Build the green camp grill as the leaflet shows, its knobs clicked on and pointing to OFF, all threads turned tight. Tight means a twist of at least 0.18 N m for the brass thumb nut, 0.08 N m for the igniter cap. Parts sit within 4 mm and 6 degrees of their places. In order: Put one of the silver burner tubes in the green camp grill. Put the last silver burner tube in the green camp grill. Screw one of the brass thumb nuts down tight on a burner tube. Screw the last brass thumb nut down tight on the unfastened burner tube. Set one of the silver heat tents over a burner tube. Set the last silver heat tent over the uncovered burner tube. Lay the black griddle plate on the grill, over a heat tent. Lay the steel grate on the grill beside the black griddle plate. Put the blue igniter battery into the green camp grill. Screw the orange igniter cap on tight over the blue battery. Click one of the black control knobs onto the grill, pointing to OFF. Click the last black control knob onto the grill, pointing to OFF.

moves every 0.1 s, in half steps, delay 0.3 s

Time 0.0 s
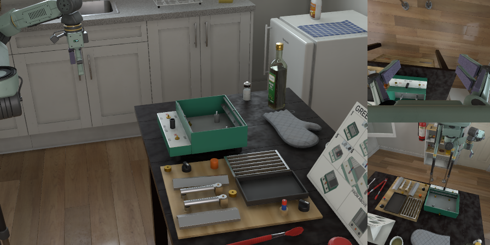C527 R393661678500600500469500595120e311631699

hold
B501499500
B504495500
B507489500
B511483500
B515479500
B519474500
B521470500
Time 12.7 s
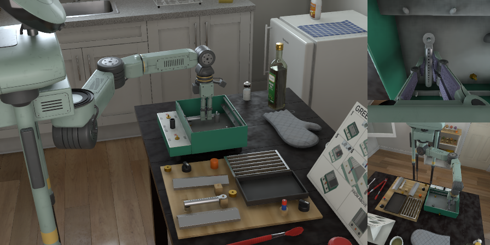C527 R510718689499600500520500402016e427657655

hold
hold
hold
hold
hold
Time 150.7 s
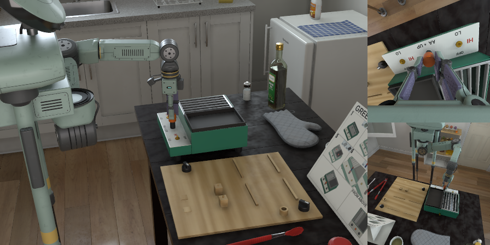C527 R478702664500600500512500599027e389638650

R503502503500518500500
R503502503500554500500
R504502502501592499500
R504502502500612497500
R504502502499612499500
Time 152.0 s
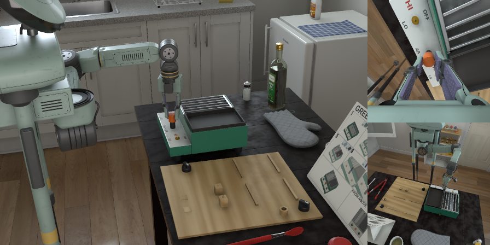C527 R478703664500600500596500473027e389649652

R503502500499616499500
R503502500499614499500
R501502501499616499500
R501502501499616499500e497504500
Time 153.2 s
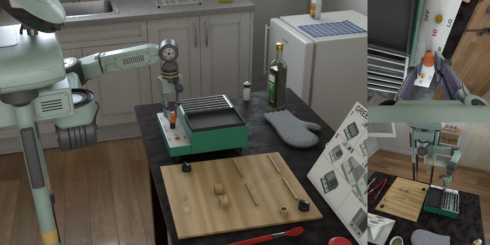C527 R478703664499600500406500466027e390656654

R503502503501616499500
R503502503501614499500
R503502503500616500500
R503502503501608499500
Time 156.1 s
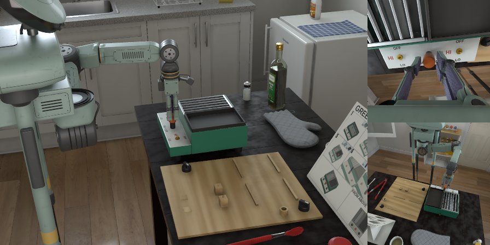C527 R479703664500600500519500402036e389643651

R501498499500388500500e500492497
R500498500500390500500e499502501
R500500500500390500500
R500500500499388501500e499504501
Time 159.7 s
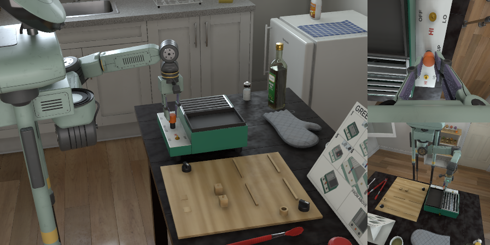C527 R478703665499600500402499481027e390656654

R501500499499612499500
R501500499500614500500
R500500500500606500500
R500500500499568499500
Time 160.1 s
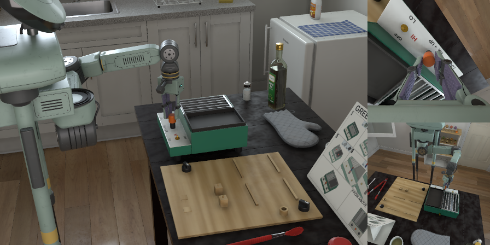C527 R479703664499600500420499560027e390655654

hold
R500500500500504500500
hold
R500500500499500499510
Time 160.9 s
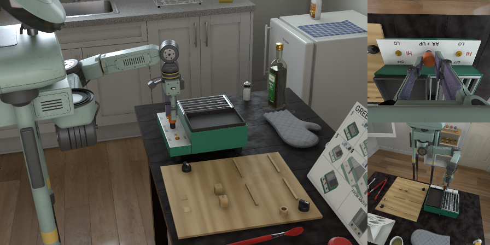C527 R479703664500600500479500598028e390658654

R500498500500392500500
R500500500500386500500
R500500500499386501500
R500500500499388501500
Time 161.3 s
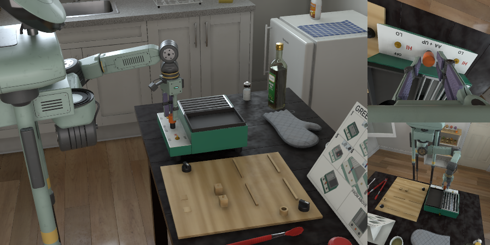C527 R479703664500600500445500584036e390657654

R500500500500386500500
R500500500500386500500
R500500500500388500500
R500500500500396500485
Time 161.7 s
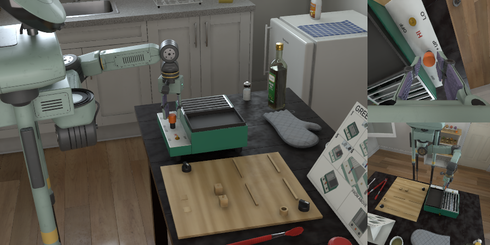C527 R479703664500600500401500516036e390653653

R500500500500438500500
R499500501500492500500
R500500500500540500500
R501500501500572500500
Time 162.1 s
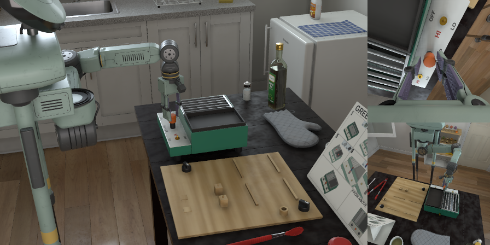C527 R479703664500600500421500439035e389648652

R501500501500588500500
R501500501501588499500
R501500501501586499500
R501500501500582500500
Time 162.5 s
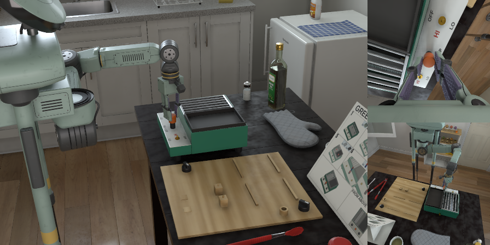C527 R478703664499600500411499454027e389650653

R503500503500576500500
R503500503500560497500
R501500501500538497500
R501500501500516500500
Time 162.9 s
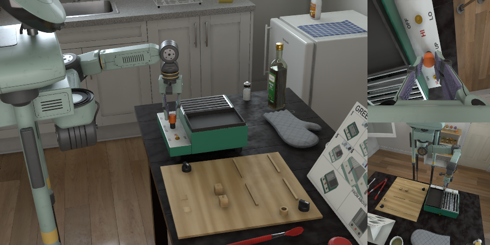C527 R478703664499600500401499514028e390653653

hold
hold
R501500501501502499510
R501500501501502499509
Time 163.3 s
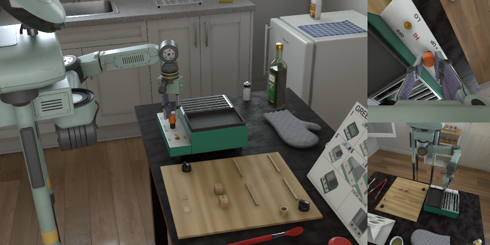C527 R478703664500600500409500540027e390654653

R500500500500502500500
hold
hold
hold
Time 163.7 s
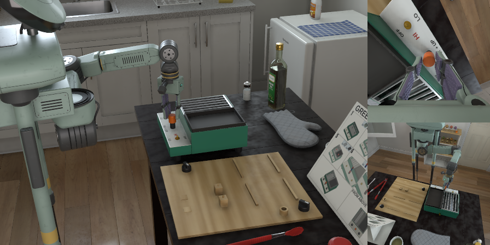C527 R479703664500600500409500541034e389654653

hold
hold
R501474499
R503452492500496500492
R507458461500480500500
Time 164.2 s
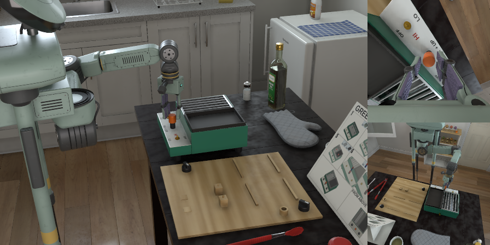C527 R479703664500600500409500542036e390654653

R512478428500464500500
R516492409500454500500
R516496400500450500500
R516500397499448501500
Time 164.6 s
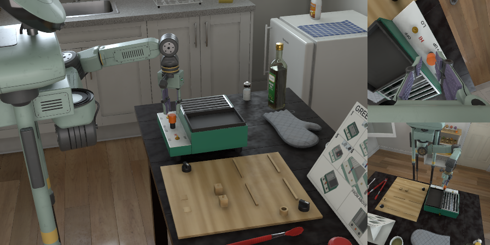C527 R479696659500600500405500533028e390650653

R517500399499448501500
R521500400499448499500
R526504402499448499500
R526530420497456500500
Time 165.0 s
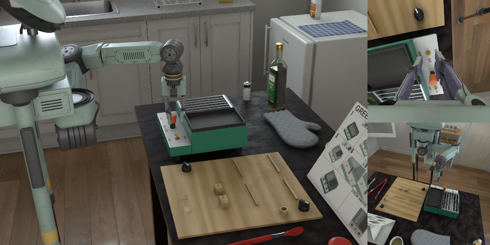C527 R483695638500600501400500496028e393645652

R525558438497466500500
R521576455500474500500
R518580469500482500500
R512570481499488499500
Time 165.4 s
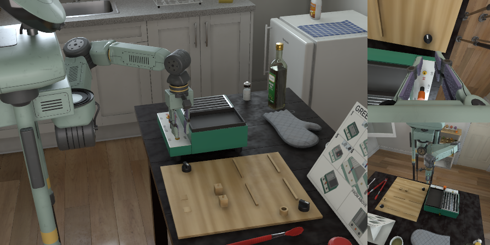C527 R487699619500600501407500463028e402638652

R506552492499494499500
R501526499
R501510499
hold
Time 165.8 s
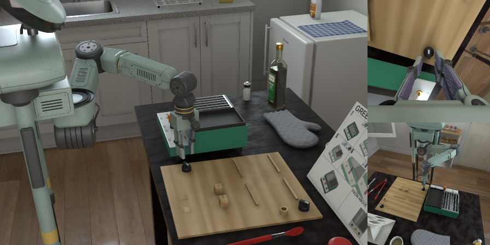C527 R491715613500600500413500451028e411642653

hold
hold
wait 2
R499516501
R497532503
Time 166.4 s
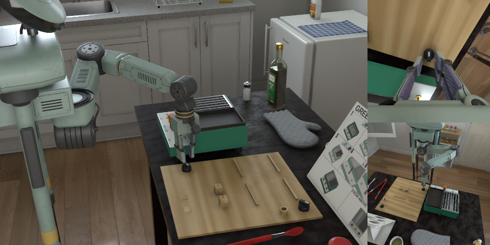C527 R491717612500600500413500451028e411644654

R499540501
R500536500
R500522500
hold
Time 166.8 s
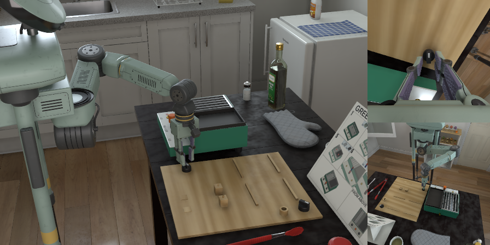C527 R490722613500600500413500451028e411645654

hold
R500500500500500500472
hold
hold
hold
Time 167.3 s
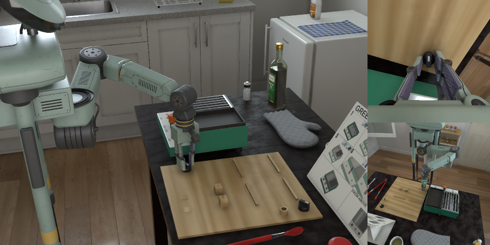C527 R491726613500600500413500451028e412648655

hold
hold
hold
hold
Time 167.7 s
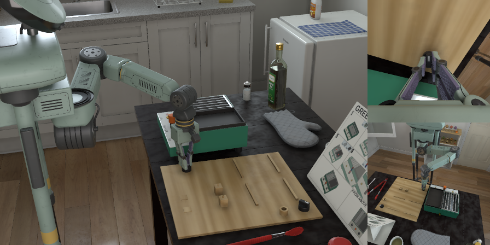C527 R491726613500600500413500451012e412648655

hold
hold
R500478500
R499454501
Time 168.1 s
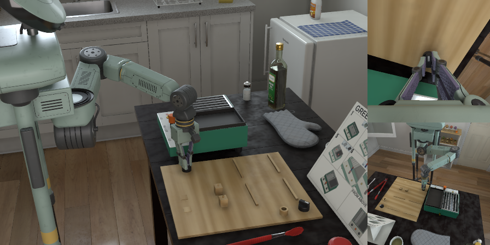C527 R491726613500600500413500451011e412648655

R494430508500496500500
R491416517500492500500
R487406524499486501500
R482402533499482501500e459474489
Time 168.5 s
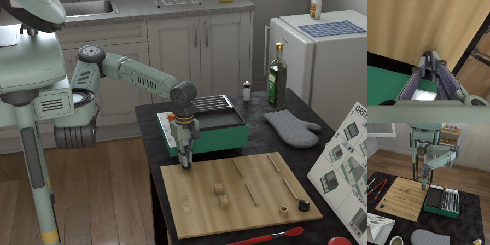C527 R490721613500600500413500451011e411645654

R476410547500474500500e455494493
R470428564500466500500e451498491
R468458582500456503500e448492489
R469486598500450503500
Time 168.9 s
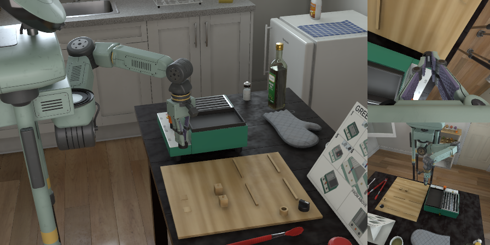C527 R488701618500600500418500443011e404638652

R474500607501446501500
R478502608501446499500
R483500607501448499500
R483500607501448501500
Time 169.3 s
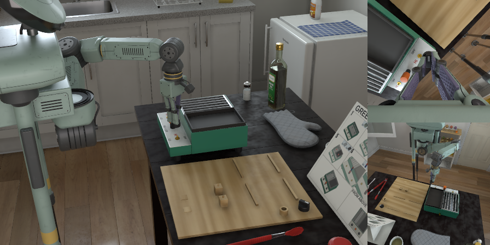C527 R481691634500600500438499421011e393637650

R484500608501446501500
R482502610503446500500
R483502607503448500500
R486504601503452500500
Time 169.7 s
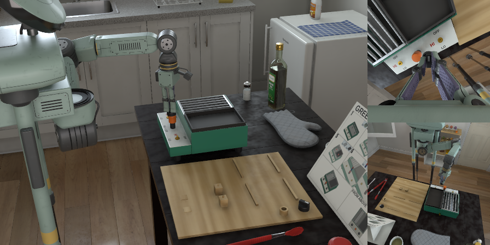C527 R478691657500600499473499404011e388637649

R489530576501464499500
R495558541501480499500
R498564516
R501550504501498501500
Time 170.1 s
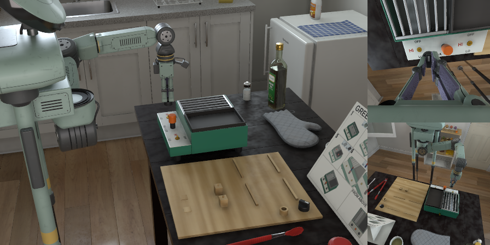C527 R474692681500600499512499401011e390637649

R500530500
hold
hold
hold
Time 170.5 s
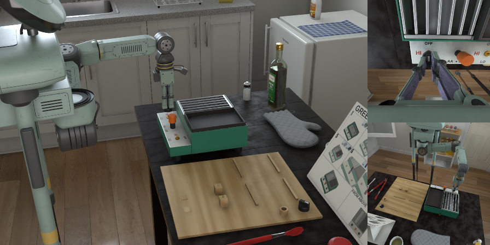C527 R473703686500600500521500402011e390643651

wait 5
R501508499
R503516500500502500500
R503520500
R500516500
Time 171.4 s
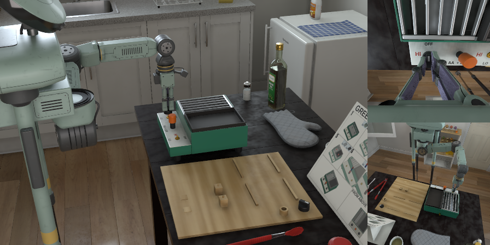C527 R473705686500600500521500402011e390643651

R500510500
R500504500
hold
hold
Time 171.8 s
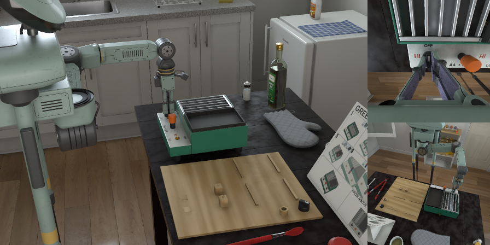C527 R474708686499600500520500402011e390645652

R500510500
R500520500
R500524500
R500532500
